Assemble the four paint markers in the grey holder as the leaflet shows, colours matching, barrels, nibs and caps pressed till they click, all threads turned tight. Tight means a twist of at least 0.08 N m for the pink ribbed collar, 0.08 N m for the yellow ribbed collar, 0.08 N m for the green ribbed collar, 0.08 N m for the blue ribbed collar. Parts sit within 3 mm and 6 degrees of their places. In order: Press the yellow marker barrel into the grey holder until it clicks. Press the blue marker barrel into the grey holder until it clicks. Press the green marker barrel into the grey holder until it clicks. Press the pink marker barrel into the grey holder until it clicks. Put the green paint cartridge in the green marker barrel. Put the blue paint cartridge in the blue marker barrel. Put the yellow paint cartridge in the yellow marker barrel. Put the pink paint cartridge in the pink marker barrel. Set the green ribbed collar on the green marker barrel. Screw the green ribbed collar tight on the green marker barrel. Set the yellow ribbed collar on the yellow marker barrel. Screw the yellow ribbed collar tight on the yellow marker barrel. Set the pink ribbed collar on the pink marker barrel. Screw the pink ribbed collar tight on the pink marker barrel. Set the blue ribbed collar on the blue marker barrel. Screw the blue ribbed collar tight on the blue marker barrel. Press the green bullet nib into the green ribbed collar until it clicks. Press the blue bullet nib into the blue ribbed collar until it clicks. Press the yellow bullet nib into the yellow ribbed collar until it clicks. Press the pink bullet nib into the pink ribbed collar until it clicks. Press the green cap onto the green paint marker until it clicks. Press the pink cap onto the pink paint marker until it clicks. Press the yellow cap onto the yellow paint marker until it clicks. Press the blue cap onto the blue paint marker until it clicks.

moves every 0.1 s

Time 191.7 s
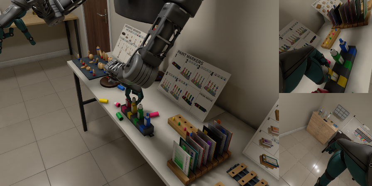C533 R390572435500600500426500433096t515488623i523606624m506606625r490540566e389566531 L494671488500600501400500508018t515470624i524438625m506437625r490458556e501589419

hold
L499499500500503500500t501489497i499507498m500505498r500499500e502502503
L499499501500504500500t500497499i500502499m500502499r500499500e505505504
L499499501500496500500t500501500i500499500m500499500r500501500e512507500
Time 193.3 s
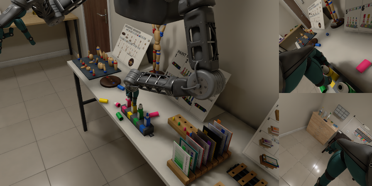C533 R390572434500600499426500433096t515488623i523606624m506606625r490540566e390566531 L493669487500600500528500404034t515478624i524429625m506429625r490460566e560593407

L501500502500453501500
L501500501499455501500
L501500501499456501500e547491554
L501500502499455501500e536490552
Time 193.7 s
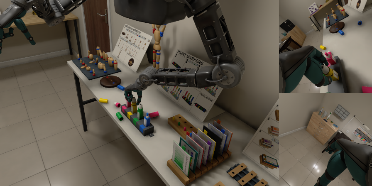C533 R390572435500600499426500432096t515488623i523606624m506606625r490540566e390566531 L494669488500600501583500444034t515478624i524429625m506429625r490460566e583590426

L499500501499455502500e531487565
L499499502499455502500
L500500503499453500500e517473597
L501501502499451500500e501470595
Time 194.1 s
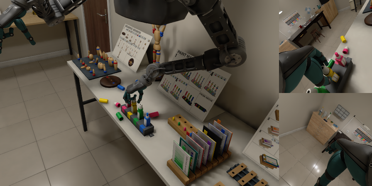C533 R390572434500600499426500433096t515488623i523606624m506606625r490540566e389567531 L493669488499600501600501510034t515478624i524429625m506429625r490460566e594582459

L501500501498453500500e489480566
L501499501498457499500e483499529
L498499500499466500500e483512506
L497499500499475501500e485514498
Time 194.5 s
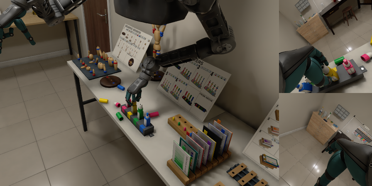C533 R389572434500600500426500433096t515488623i523606624m506606625r490540566e389567531 L493669487499600500575500567034t515478624i524429625m506429625r490460566e589580475

L499499501499485500500e489509497
hold
hold
hold
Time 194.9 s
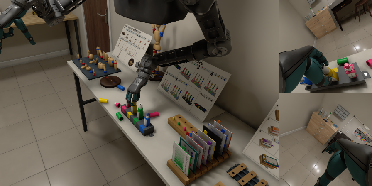C533 R390572434500600499426500433096t515488623i523606624m506606625r490540566e390566531 L493669488499600500565501576034t515478624i524429625m506429625r490460566e586582474

L500501500500507500500t500499500i500502500m500502500e503505488
L500503500500512500500t500496500i500505500m500505500
L501502499500509500500m500505500
Lt500496500i500505500m500505500
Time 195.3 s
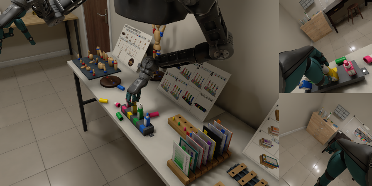C533 R390572434500600499426500433096t515488623i523606624m506606625r490540566e389566531 L493670488499600499573501568027t515475624i524433625m506433625r490460566e588584470

Lt500497500i500505500m500505500
L499500500500501500500t500497500i500505500m500505500
L500501500500508500500t500497500i500505500m500501500
L500501500500517500500t501495499i500502499m500502499
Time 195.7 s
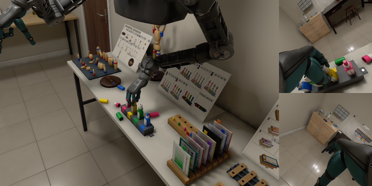C533 R389572435500600499426500433096t515488623i523606624m506606625r490540566e389566531 L493670488499600500577501564021t515473624i524437626m506436626r490460566e588584468

L501501500500527500500t501488497i499504498m500505497r500500497e508505467
L501501500500535500500t501483495i499507497m500508496
L500500499500543500500r500500497e502510442
L499500499501548500500i499508498m499508498r500500497
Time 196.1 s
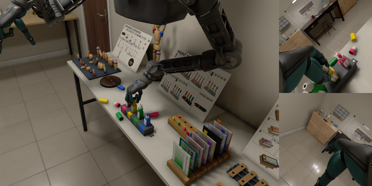C533 R390572435500600500426500433096t515488623i523606624m506606625r490540566e389566531 L493670488499600499598501518018t516470624i524438625m506437625r490460563e591587450

L499500499501548500500
L499500500500546500500r500500497e467510425
L500501499500545499500r500499497e459507431
L500501498501544499500e460504447
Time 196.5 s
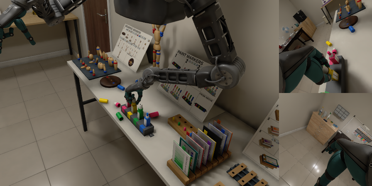C533 R389572434500600499426499433096t515488623i523606624m506606625r490540566e389566531 L493670488499600499586501450017t516471624i524438625m505438625r490459559e578591419

L500501499501544499500e462503461
L500501500501545499500t499485496r500499498e454502465
L499501500501546499500
L499501499500548499500
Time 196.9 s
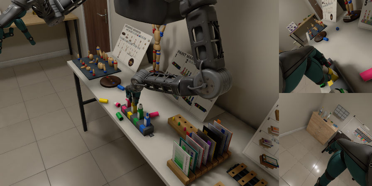C533 R390572434500600500426500433096t515488623i523606624m506606625r490540566e389566531 L494670488499600500536500407017t516471624i524438625m505438625r490458557e558592403

L499501499500550499500e430496480
L499501499500551498500
L499501499500552498500
L499501500500552499500
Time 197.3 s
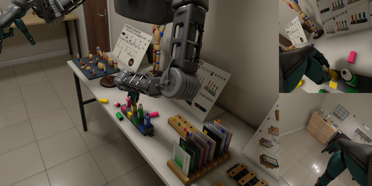C533 R389572434500600500426500433096t515488623i523606624m506606625r490540566e390566531 L494671488499600500462500408017t516470624i524438625m505438625r490458556e530590399

L499501500500551499500
L498501500499551499500
L498501500499551499500
L498500500499546500500t498485495m501507497r500499499
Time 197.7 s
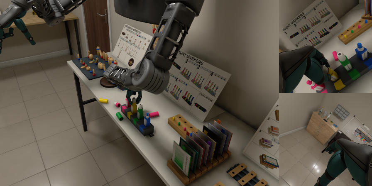C533 R389572434500600500426500433096t515488623i523606624m506606625r490540566e390566531 L494671488500600501408500460017t516470624i524438625m505438625r490458556e508588409

L499500500499539500500e475500528
L499501500499530500500e492506524
L499501501499521500500e503509519
L499500501499511500500
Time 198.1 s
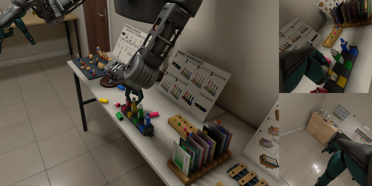C533 R390572434500600500426500433096t515488623i523606624m506606625r490540566e389566531 L494671488500600500400500506018t514470624i524438625m507437625r490457555e503590418

hold
hold
L499500500
L499500500500501500500t501490497i499505498m500506497
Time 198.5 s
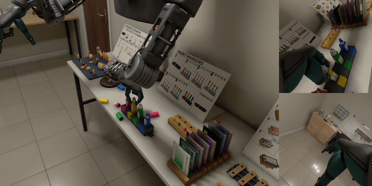C533 R390572434500600499426500433096t515488623i523606624m506606625r490540566e389566531 L494671488500600500400500509018t514470624i524438625m507437625r490457555e503590420

L499500500500503500500t500497499i500502499m500502499e502502502
L499499500500503501500t500501500i500499500m500499500e507505503
L499499500500495501500t500503500i500497500m500497500e514507499
L499499500500484500500t500505500i500494500m500494500r500500501
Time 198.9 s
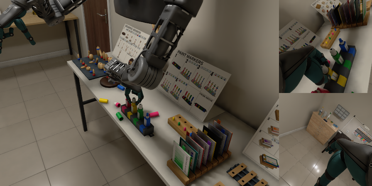C533 R389572434500600499426500433096t515488623i523606624m506606625r490540566e389566531 L493671488499600500400499505023t514472624i525435625m507433625r490457555e506592420

L500499500500472500500t500507500i499492500m500493500r500502505
L501499500500463500500t501504500r500501505
L502499499500455500500i499497500m500498500r500501505
L501499500501449500500r500501505
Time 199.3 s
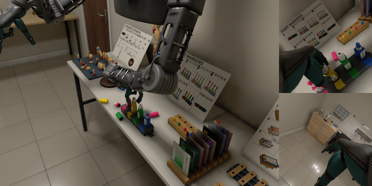C533 R389572434500600499426500433096t515488623i523606624m506606625r490540566e389566531 L493670488500600500415500447034t515477624i523428625m507428625r490458561e518594412

L501499500501447501500t500500501i500501500r500501505
L501500500500447501500r500501504
L501500500500446501500m500501500
L500500500500446501500
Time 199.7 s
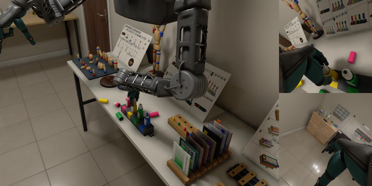C533 R389572434500600499426500433096t515488623i523606624m506606625r490540566e390566531 L493670488500600499480499402034t515477625i524429625m507428625r490460566e542595405

L501500500501447501500
L501500501501447501500
L501500501500450501500
L501500502500454501500e559494544
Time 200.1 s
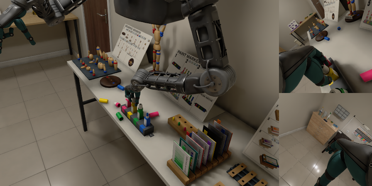C533 R390572434500600499426500433096t515488623i523606624m506606625r490540566e390566531 L493670487500600500554500416033t515477625i524429625m507429625r490460566e569593412

L501500502499455501500e551492549
L501500502499455501500e541491548
L499499501499455501500e532490550
L499499502499454501500e529487563
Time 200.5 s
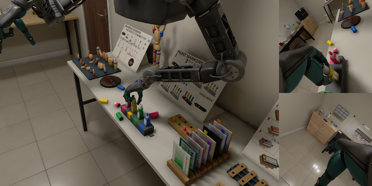C533 R389572434500600499426500433096t515488623i523606624m506606625r490540566e389566531 L493670487500600500595500469033t515477625i524429625m507429625r490460566e587589432

L499499502499453501500
L500500502499452501500
L502501501499450500500e500471591
L502501501499453500500e488486556
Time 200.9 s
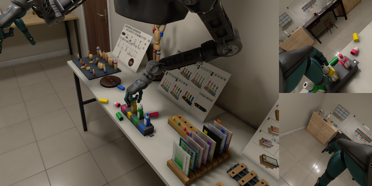C533 R390572435500600499426500433096t515488623i523606624m506606625r490540566e389566531 L494670488500600501591500540033t515477625i524429625m507429625r490460566e594579469

L499499501498459500500e483504521
L498499500498468500500e483513503
L498499501499477500500e486513498
L499500501500487500500
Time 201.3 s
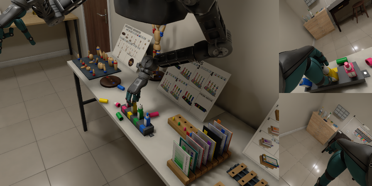C533 R389572434500600500426500433096t515488623i523606624m506606625r490540566e389566531 L493670488499600500566501575033t515477625i524429625m507429625r490460566e587582473

L500500500
hold
hold
L499501501500507500500t500494500i500504500m500505500e501506485
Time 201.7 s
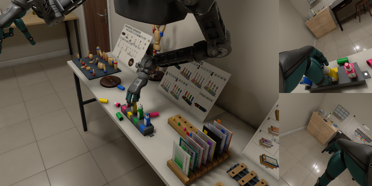C533 R389572434500600499426500433096t515488623i523606624m506606625r490540566e389567531 L493670488499600500566501575033t515477625i524429625m507429625r490460566e586583474

L500502501500513500500i500505500
L501502499500510500500t500494500i500505500m500505500
Lt500499500i500505500m500506500
L499500501i500505500m500505500
